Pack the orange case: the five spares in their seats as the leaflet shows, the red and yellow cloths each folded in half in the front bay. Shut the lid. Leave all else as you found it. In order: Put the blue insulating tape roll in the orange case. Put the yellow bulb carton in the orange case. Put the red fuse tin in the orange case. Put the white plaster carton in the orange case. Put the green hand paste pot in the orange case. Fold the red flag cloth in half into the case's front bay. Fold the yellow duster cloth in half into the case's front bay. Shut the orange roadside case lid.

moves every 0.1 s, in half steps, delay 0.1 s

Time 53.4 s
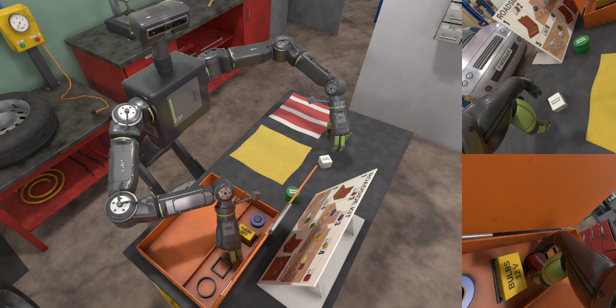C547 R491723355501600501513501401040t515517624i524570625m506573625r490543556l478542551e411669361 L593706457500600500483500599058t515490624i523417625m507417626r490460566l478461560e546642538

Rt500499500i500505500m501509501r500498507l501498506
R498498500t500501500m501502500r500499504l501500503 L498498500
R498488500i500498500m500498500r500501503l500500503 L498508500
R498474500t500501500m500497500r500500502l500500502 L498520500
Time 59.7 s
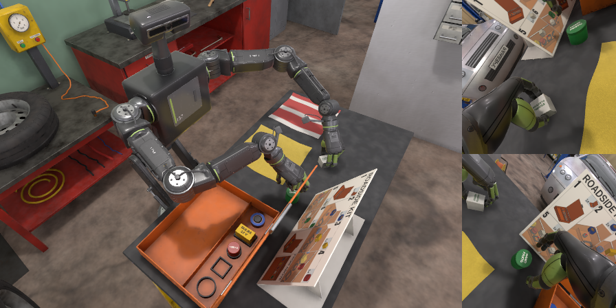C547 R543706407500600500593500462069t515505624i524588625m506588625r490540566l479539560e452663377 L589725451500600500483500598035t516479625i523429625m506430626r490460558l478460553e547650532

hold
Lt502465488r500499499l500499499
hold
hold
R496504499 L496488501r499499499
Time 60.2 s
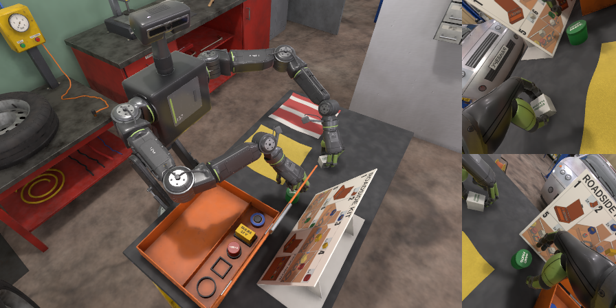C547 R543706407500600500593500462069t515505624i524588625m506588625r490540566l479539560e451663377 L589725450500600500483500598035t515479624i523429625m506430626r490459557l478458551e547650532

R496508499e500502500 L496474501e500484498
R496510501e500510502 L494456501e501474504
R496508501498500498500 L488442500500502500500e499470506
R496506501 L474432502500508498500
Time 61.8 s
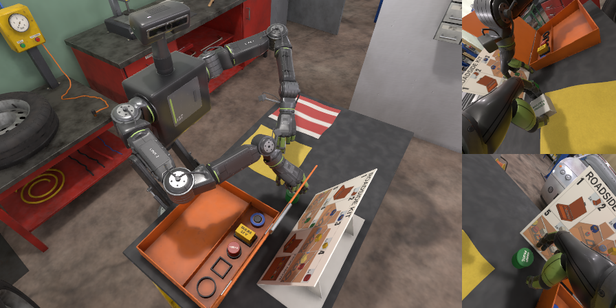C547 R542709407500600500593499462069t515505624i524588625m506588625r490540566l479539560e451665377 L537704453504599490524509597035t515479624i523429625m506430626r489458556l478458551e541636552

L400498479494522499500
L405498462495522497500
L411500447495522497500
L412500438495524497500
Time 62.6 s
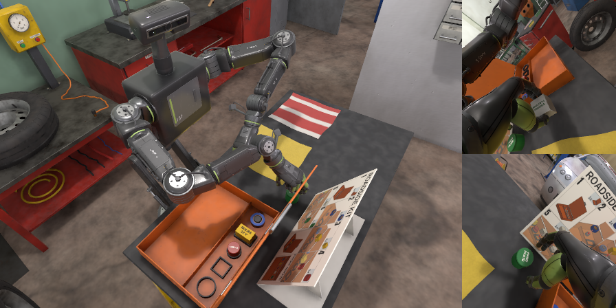C547 R542709407500600499593499462069t515505624i524588625m506588625r490540566l479539560e451665377 L498704435503598481554514583035t515479624i523429625m506430626r489458556l478458551e545632524

L464498473496510499500
L482498489
hold
hold
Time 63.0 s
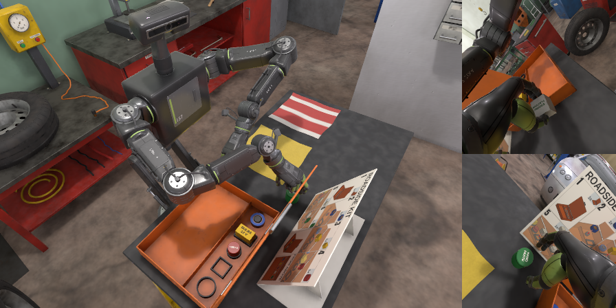C547 R542709407500600500593499462069t515505624i524588625m506588625r490540566l479539560e451665377 L490704428503598479561515578035t515479624i523429625m506430626r489458556l478458551e545633514

L498498500
hold
R496498499
hold
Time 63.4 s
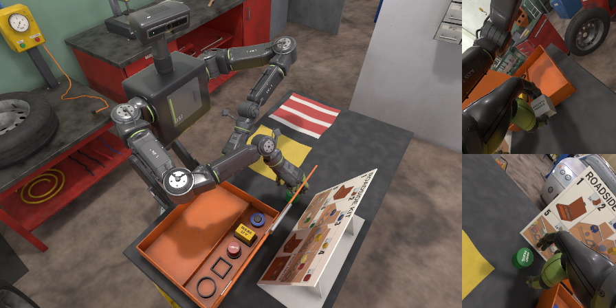C547 R542709407500600500593499462069t515505624i524588625m506588625r490540566l479539560e451665377 L490704428503598478560515578035t515479624i523429625m506430626r489458556l478458551e545633514

hold
hold
R505502503
R509508509
R516516514
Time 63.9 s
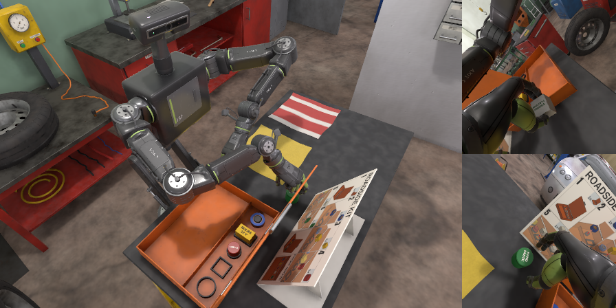C547 R543709407501600500593499462069t515505624i524588625m506588625r490540566l479539560e451665378 L490704428503598479560515578035t515479624i523429625m506430626r489458556l478458551e545633514

R520524515502500502500
R518530513
R512532510500500500500
R503532506 Lt501465488r500499500
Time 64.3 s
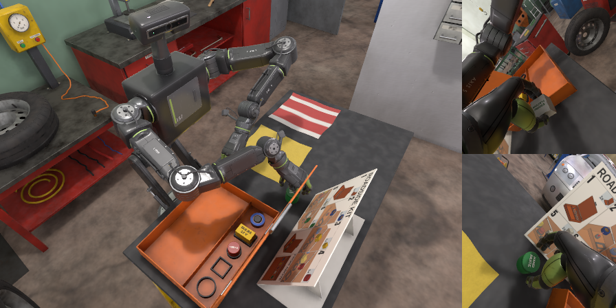C547 R547714409499600501593501462069t515505624i524588625m506588625r490540566l479539560e455667381 L490704428503598479560515578035t515479624i523429625m506430626r489458556l478458551e545633514

R498528500
R498522498
R498512500
R498504502
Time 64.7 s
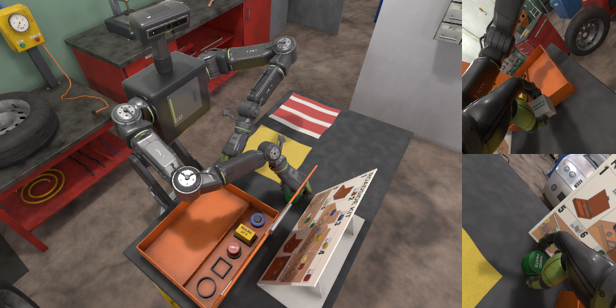C547 R547721410499600500593501462069t515505624i524588625m506588625r490540566l479539560e455670383 L490704428503598478560515578035t514479624i523430625m506429626r490457556l478458551e545633514

hold
hold
Rt500505500i500494500m500495500
hold
Rt500505500i500494500m500495500
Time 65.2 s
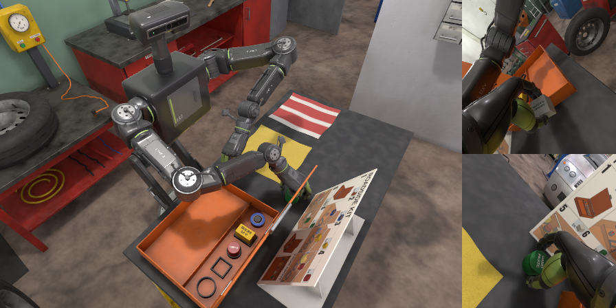C547 R548721410500600500593500462067t515506624i524587625m506587625r490540566l479539560e455670383 L490704428503598478560515578035t514479624i523430625m506429626r490457556l478458551e545633514

Rt500505500i500495500m500495500
Rt500505500i500495500m500495500
Rt500504500i500495500m500495500
Rt500504500i500495500m500495500
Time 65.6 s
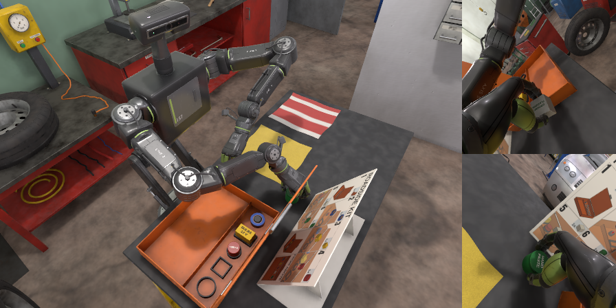C547 R548721410500600500593500462053t515512624i524579625m506580625r490540566l479539560e455670383 L490704428503598478560515578035t514479624i523430625m506429626r490457556l478458551e545633514

Rt500504500i500495500m500495500
Rt500499500i500495500m500501500 Lt504465488m500518493
Rt500506499i499498500m500497499r500500499
Rt501521496i499492498m500491497r500500497l500500498
Rt503534492i498486497m499484496l501500497
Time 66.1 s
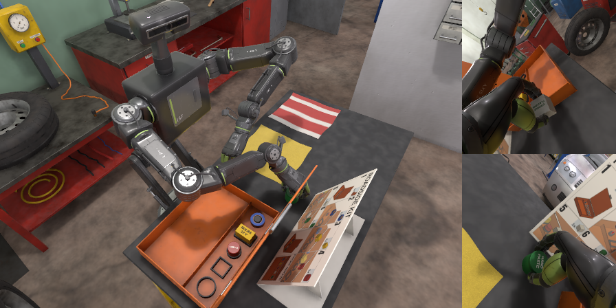C547 R548721410500600500593500462047t515514624i524574625m506578625r490540566l479539560e455670383 L490704428503598478560515578035t515479624i523430625m506429626r490457556l478458551e545633514

Rt503535490i498484496m499483495r500500497
Rt503536490i498482496m499481495r500500497l501500497
Rr500500497
Rr500500497l500500498
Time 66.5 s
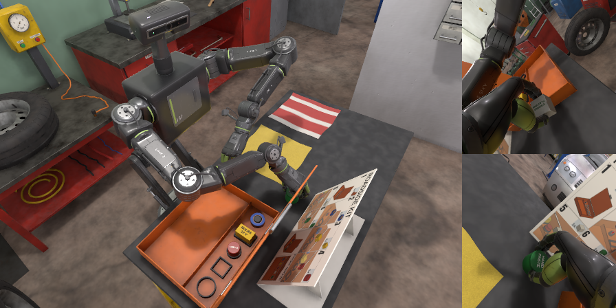C547 R548721410500600500593500462043t515517624i523574625m505577625r490540562l479539557e455670383 L490704428503598478560515578035t515479624i523430625m507430626r490457556l478458551e545633514

Rr500500497l500500498
hold
R498488498t502536489r500501497l500501498
R496476499
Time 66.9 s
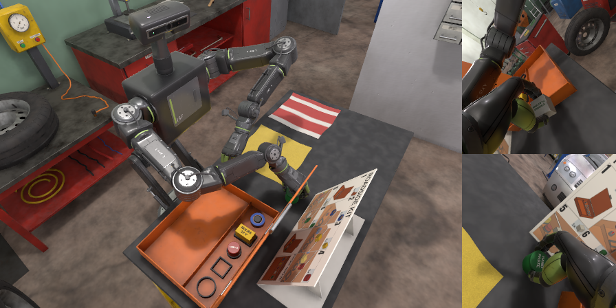C547 R548721410500600500593500462043t515517624i524573625m505576625r490540559l479539554e455670383 L490704428503598478560515578035t515479624i523430625m507430626r490457556l478458551e545633514

R496458499
R491442497500498498500r499501499l500501499
R480428491498494498500
R467422485498488498500
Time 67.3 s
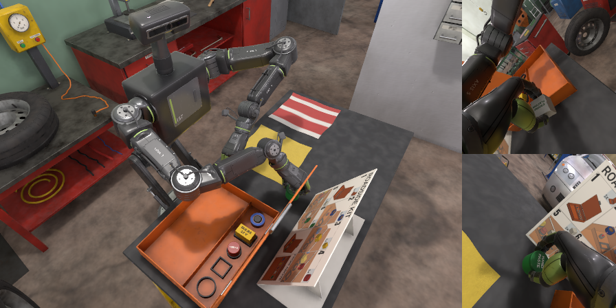C547 R547714410500600500593500463043t515517624i524573625m505576625r490541557l479540552e455666381 L490704428503598478560515578035t515479624i523430625m507430626r490457556l478458551e545633514

R454418477497484496500r500502499l500501499
R443422470495482497500e447476455 L496496501
R434436463495480497500e432482452 L496486501
R425454461495478497500 L498474502500502500500
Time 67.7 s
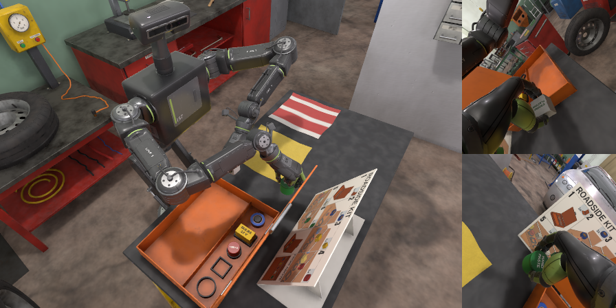C547 R538698405503600497596497473043t515517624i524573625m505576625r490543556l478542551e446659373 L490703428503598478560516578035t515479624i523430625m507430626r490457556l478458551e545633514

R417472456495478495500 L498458502
R410486453495480495500 L498448500502504498500
R406494451495480497500 L496454501
R406498451495480497500 L496466501500502500500
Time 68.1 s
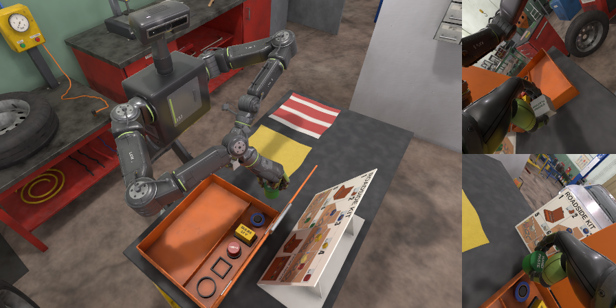C547 R521691395507600494599492488043t515517624i524573625m505576625r490543556l478542551e427657363 L490696429503598479562515577035t515479624i523430625m507430626r490457556l478458551e543626515

R412500454495480497500 L498482502
R423498459495482497500 Le498494502
R441498470496486499500
R461498482498492500500
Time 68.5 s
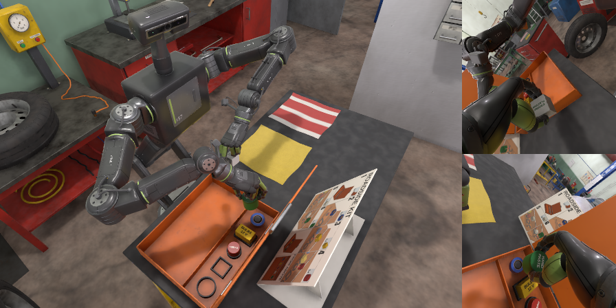C547 R503691385511599492599489503043t515517624i524573625m505576625r490543556l478542551e403657358 L489691428503598479562515577035t515479624i523430625m507430626r490457556l478458551e543623517

R483496492
R496496501 Lt505465488i498519494m499518494
hold
hold
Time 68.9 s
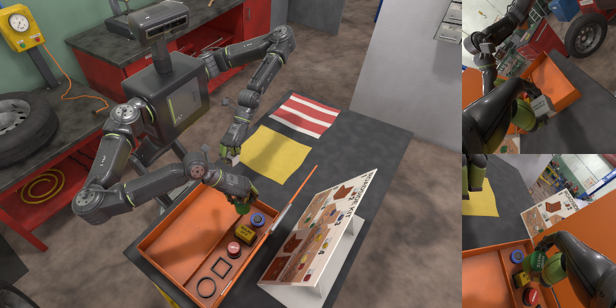C547 R498691382512599491599489506043t515517624i524573625m505576625r490543556l478542551e396657358 L489691428503598479562515577035t515480624i523430625m507430626r490457556l478458551e542623516

hold
hold
L499498504
R501498504 L501498506
Lt502464488
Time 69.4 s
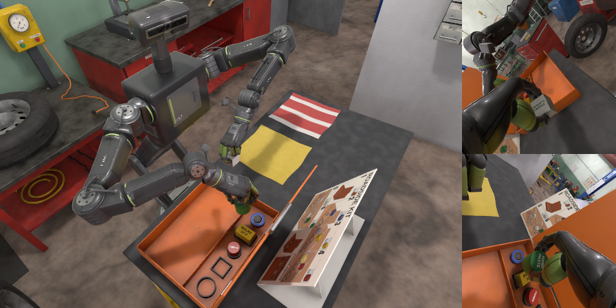C547 R498691382511599491599489506043t515517624i524573625m505576625r490543556l478542551e396657358 L489691428503598479562515577035t517480624i523430625m506430626r490457556l478458551e542623516

Rt501536489m501481494
hold
hold
B500498500
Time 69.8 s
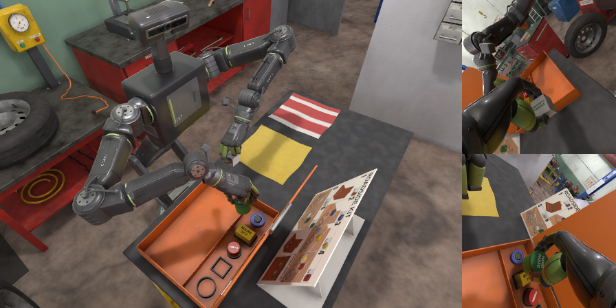C547 R498691382511599491599489506043t514517624i524573625m507576625r490543556l478542551e397657358 L490691429503598479562515577035t516480624i523430625m506430626r490457556l478458551e542623517

B500491500
R498496502 B500481500
B500471500
Rt504536489 B500462500
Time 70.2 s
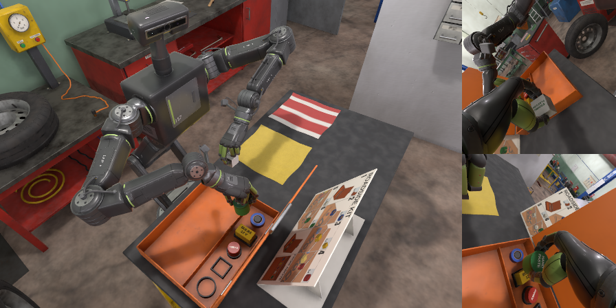C547 R496691380511599491599489506043t513517624i524573625m507576625r490543556l478542551e394657355 L488691427502598478562516577035t516480624i523430625m506430626r490457556l478458551e540623514

B499453501
B499448501
B500444500
B500441500
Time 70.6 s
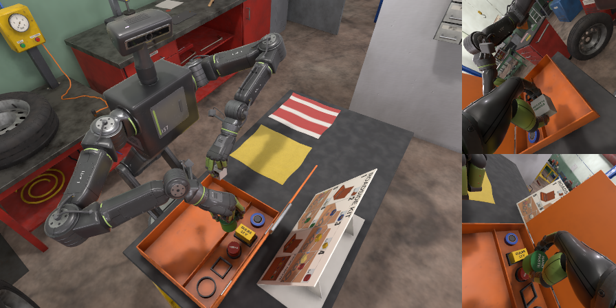C547 R484691364511599491599489506043t513517624i524573625m507576625r490543556l478542551e383657340 L476691411503598479562515577035t516480624i523430625m506430626r490457556l478458551e528623499

Rt505536489 B500439501
B499440501
B499442500
B500447500
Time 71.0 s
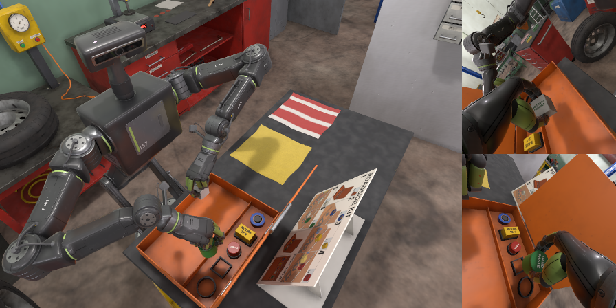C547 R469691344511599491599489506043t514517624i524573625m507576625r490543556l478542551e368657320 L460691390503598479562515577035t516480624i523430625m506430626r490457556l478458551e513623479

B500452500
B500459500
Lt501465488 B500468500
B500477500
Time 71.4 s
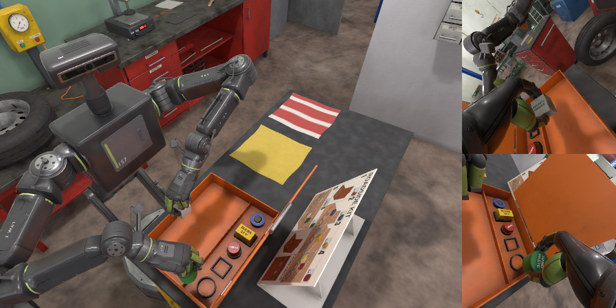C547 R456691327512599492599489506043t515517624i524573625m507576625r490543556l478542551e355657303 L447691373503598479562515577035t516480624i523430625m506430626r490457556l478458551e500623463

B499487500
hold
L501498506
hold
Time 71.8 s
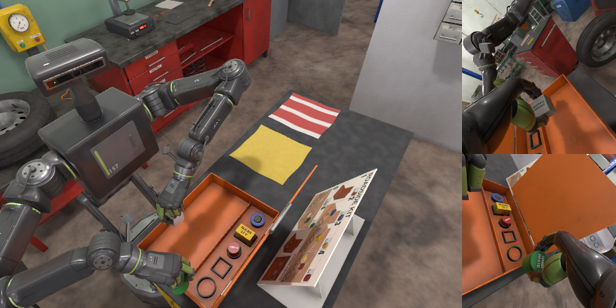C547 R452691322512599492599489506043t515517624i524573625m507576625r490543556l478542551e351657298 L443691369503598479562515577035t514480624i523430625m506430626r490457556l478458551e496624458

hold
hold
hold
Rt505536489
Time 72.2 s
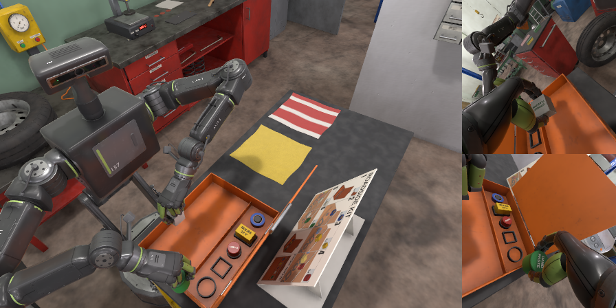C547 R452691322511599491599489506043t515517624i524573625m507576625r490543556l478542551e351657298 L444691369503598479562515577035t514480624i523430625m506430626r490457556l478458551e496623457

hold
Lt504465488m500518493
hold
L504500499
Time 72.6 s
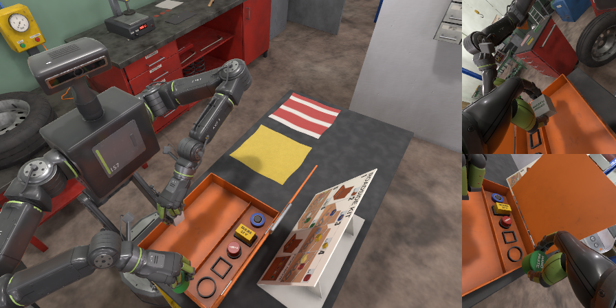C547 R452691322511599491599489506043t516517624i524573625m507576625r490543556l478542551e351657298 L443691369503598479562515577035t515480624i523430625m507430626r490457556l478458551e496623457

L513504490
L529510477
L549518464
L564524454
